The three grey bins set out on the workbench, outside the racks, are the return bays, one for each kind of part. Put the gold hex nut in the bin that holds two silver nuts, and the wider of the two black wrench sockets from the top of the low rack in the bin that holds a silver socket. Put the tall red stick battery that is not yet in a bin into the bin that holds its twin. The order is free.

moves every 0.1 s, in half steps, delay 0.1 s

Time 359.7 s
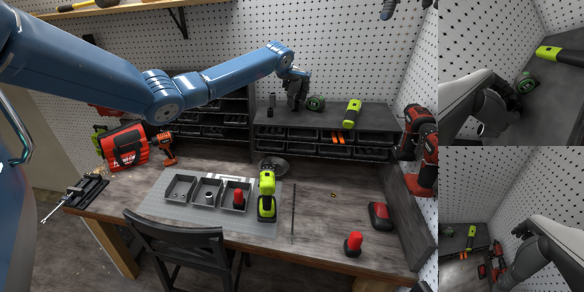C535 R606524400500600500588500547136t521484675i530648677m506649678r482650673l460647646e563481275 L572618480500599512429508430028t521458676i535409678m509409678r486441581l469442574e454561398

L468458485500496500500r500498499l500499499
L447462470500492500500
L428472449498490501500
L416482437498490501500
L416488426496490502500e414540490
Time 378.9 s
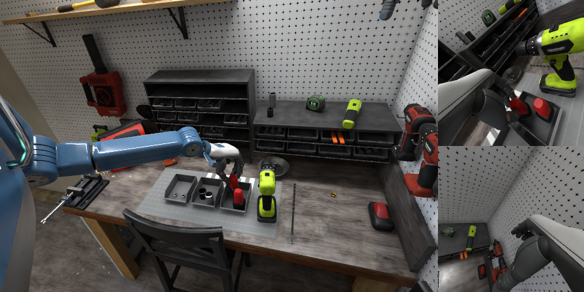C535 R605524400500600500588500547136t521484675i530648677m506649678r482650673l460647646e563481275 L496672431506600500421505438021t521454676i534408678m509416678r485439579l469440572e371584371

L500518500
hold
hold
hold
hold
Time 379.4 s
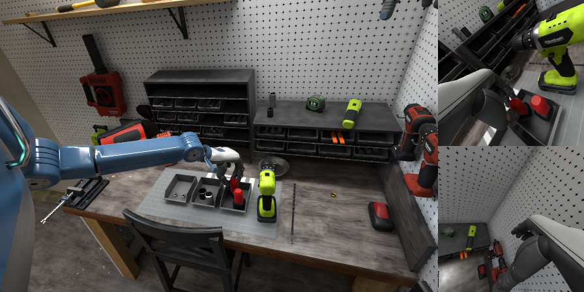C535 R605524399500600500588500547136t521484675i530648677m506649678r482650673l460647646e563481275 L496676431506600501422505438021t521454676i534408678m509416678r485439579l469440572e372585370

L498508501t503490497i498511497
Lt500498500i500502500m500501500
Lt500501500i500499500m500499500
hold
Lt500501500i500500499m500498500
Li500499500m500498500
Lt500504500i500496500m500495500
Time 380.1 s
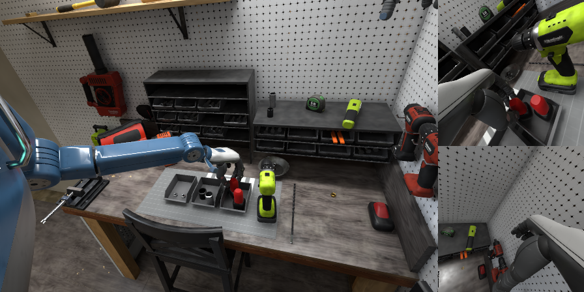C535 R605524399500600500588500547136t521484675i530648677m506649678r482650673l460647646e563481275 L496676431506600501422505438024t521456676i534406678m509415678r485439579l469440572e372586370

Lt501508500i499492500m500489500r500501502l500500503
Lt501508500m500489500r500503509l501503507
Li500498500r500502506l502505506
Li500502500l501502506
Lt500501500i500503500r501502505l500499504
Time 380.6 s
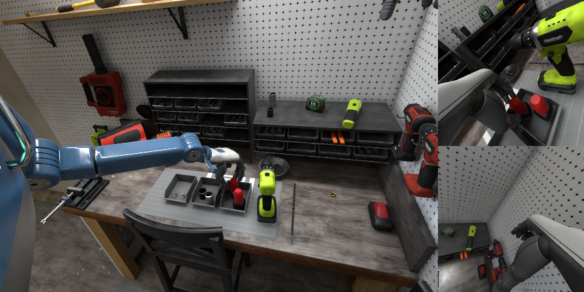C535 R605524400500600500588500547136t521484675i530648677m506649678r482650673l460647646e563481275 L496677431506600501421505438042t521464676i533398678m509403678r486442586l469444578e372586370

L499498503i500503500l500499504
L499484503
L501466502r500500503
L501446502l501501501
L499434503r499499502
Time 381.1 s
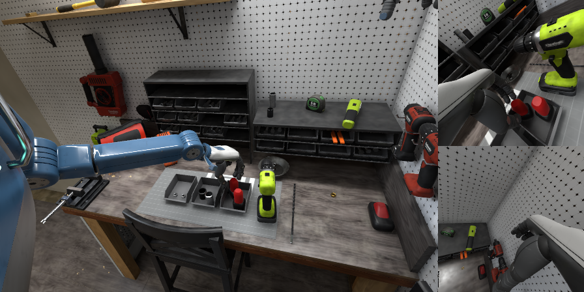C535 R605524400500600500588500547136t521484675i530648677m506649678r482650673l460647646e563481275 L496673431506600501422506438041t521465676i533402678m509402678r487444592l469444583e371585370

L499430503
L498444501l500500501
L501472502
hold
hold
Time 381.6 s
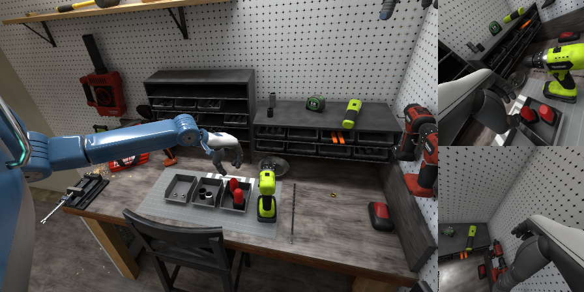C535 R605524399500600500588500547136t521484675i530648677m506649678r482650673l460647646e563481275 L496658431506600501422506438041t521465676i533402678m509402678r486443594l470444585e367581373

L499504503
hold
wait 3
Lt500501500i500498500
Lt500509502i499488502m499509495
Lt499526503i495471503m498529473
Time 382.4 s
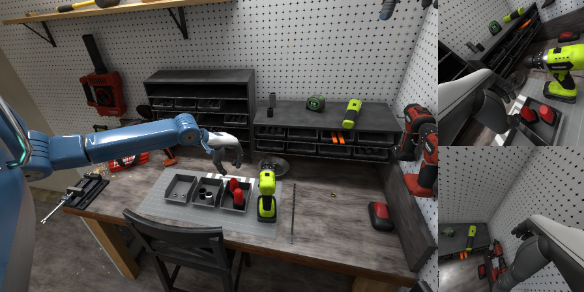C535 R605524400500600500588500547136t521484675i530648677m506649678r482650673l460647646e563481275 L496658431506600501421505438042t521465676i533402678m509402678r486443594l470444585e366581374

L499504503t500541501i493464501m499535448
Lt501535498i491464495m501523439
Lt501526496i493478495m502507458
Lm501500482
Li498497499m500500495
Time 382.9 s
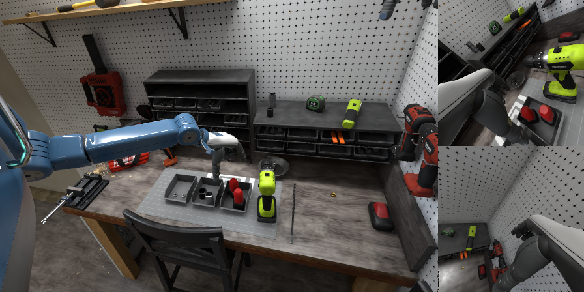C535 R605524400500600500588500547136t521484675i530648677m506649678r482650673l460647646e563481275 L496658431506600501422505438096t522513676i523352677m509438608r486443594l470444585e366581374

hold
hold
L505484502500498500500t500492502i500510502
L514464503501496502500t500488502i500513502e507500508
L531444502503494503500t500487501i500514501e522504513
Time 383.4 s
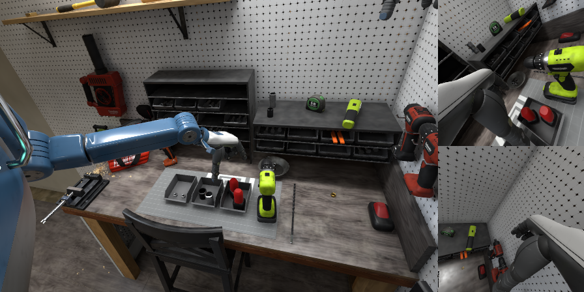C535 R605524400500600500588500547136t521484675i530648677m506649678r482650673l460647646e563481275 L496655431506600501422506438092t522512676i522358678m508439606r486443594l470444585e367581374

L546438501503494503500t499489500i499511500
L563430500502492504500t499491500i499510500
L576428497502492506500t500490500i500510500
L589432490504490505500t500489500i500511500
L594442481504490505500t500490500i500511500
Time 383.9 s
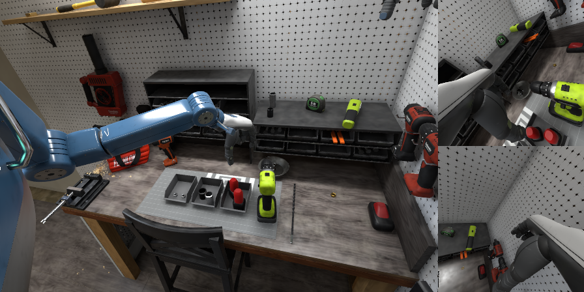C535 R605524400500600500588500547136t521484675i530648677m506649678r482650673l460647646e563481275 L514636430503600505427505432062t521492677i521379678m508439606r486443594l470444585e383586377

L598452475504490505500t500491500i500511496
L599462468504490505500t500491499i500511489
L602476459504490505500t500491495i501510484
L602488454506490504500t500491489i502509483
L600502449506490504500t501491483i502508490
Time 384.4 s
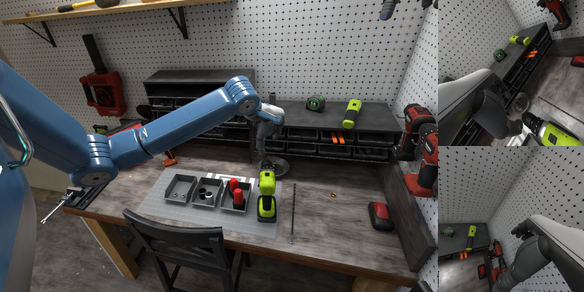C535 R605524400500600500588500547136t521484675i530648677m506649678r482650673l460647646e563481275 L537627422498600508433505426039t521478674i522396664m508439606r486443594l470444585e407590374

L597514446506490504500t501495488i502509495
L597524446506490504500t501497492i501503499
L596532448506490504500t501495494i500504500e603496460
L597536452506492504500t501492495i500503500e599488468
L598540460505492502500t501490497e596472491
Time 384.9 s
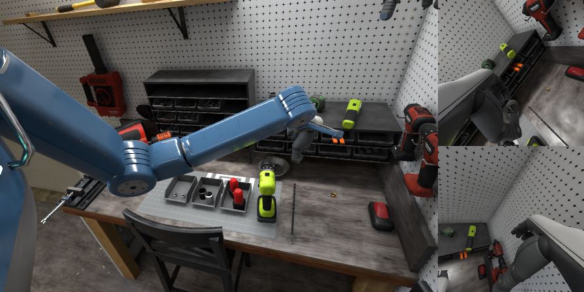C535 R605524400500600500588500547136t521484675i530648677m506649678r482650673l460647646e563481276 L565633407492599512441505420023t523466656i524405657m508439605r486443594l470444585e441591363

L601540472504492500500t500497500i501506498m500499499r500500499l501500499e598458512
L601540487504492500500t501500500i500501500m500499500r501500500l501500500e602450512
L591538500503494501500t501498500r500500501e598454497
L576536506502496499500t501494497i501505498m500500499r500500498l500500499
L551536508t500499500i500499500m500500501r499500500l500501500
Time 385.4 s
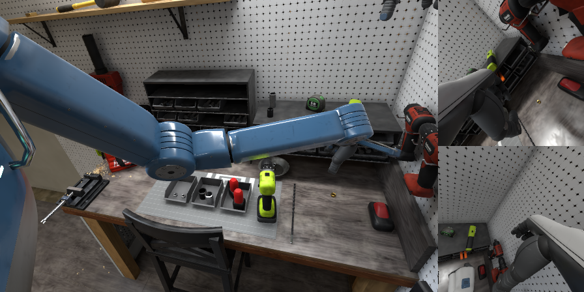C535 R606525400500600500588500547136t521484675i530648677m506649678r482650673l460647646e563481276 L589642404487598515446506416015t524460654i525408656m508438605r486443594l470444585e468579362

L528536504t499500500i500499500
L508526503t500501501i499497501r500500501l500500501
hold
hold
hold
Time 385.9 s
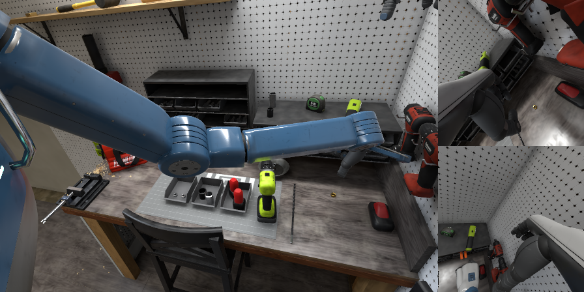C535 R605524400500600500588500547136t521484675i530648677m506649678r482650673l460647646e563481276 L594647404489598515446507416015t524459655i524407656m509438606r486443594l469444585e472577361

hold
L498502501
R496504502 L498504501
R496512502e503510497 L498512501e504508500
R496524502e503524497 L496524502e503522501
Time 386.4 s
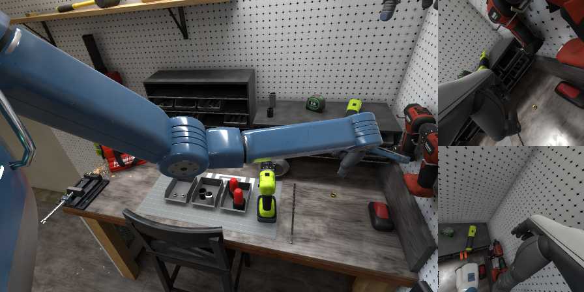C535 R606525400500600500588500547136t521484675i530648677m506649678r482650673l460647646e563481276 L594647404489598515446507416015t524459655i524407656m509438606r486443594l469444585e472577361

R496538502e503536497 L496538502e502536499
R496548502e504542494 L496548502e503540497
R496552502e504544494 L498552501e505540496
R496546502e503542497 L498548501e504540498
R496542502e503540497 L498542501e502542499
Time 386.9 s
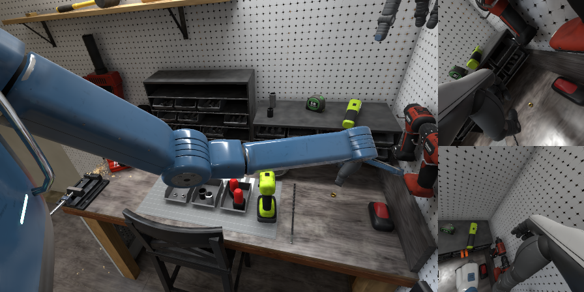C535 R605536400500600500588500547136t521484675i530648677m506649678r482650673l460647646e563491275 L594658404489598515446507416015t524459655i524407656m509438606r486443594l469444585e472585360

R496540500e503540497 L496540502e502542499
R496540500e503540497 L496540500e502540499
R496538502e501538497 L497538499e502538499
R496536502e501536497 L498536501e503538501
R496538502e501538497 L499540503e502540499
